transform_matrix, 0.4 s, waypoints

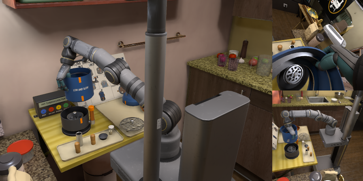R 528 216 255, 6 -14 -99, -38 91 -15, 0, tips 13 35 103, 20 43 105, 5 43 105. Base. Camera -489 519 718, 74 -52 -43, -57 -82 0
matrix: -0.925 -0.377 0.055 0.528 -0.381 0.914 -0.143 0.216 0.003 -0.153 -0.988 0.255; gripper: 0.000; thumb: 0.013 0.035 0.103; index: 0.020 0.043 0.105; middle: 0.005 0.043 0.105
base: 0.000 0.000 0.000

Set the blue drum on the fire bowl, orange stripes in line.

matrix: -0.834 -0.546 0.084 0.511 -0.552 0.823 -0.136 0.246 0.005 -0.160 -0.987 0.206; thumb: 0.018 0.067 0.082; index: 0.014 0.023 0.093; middle: 0.003 0.025 0.092
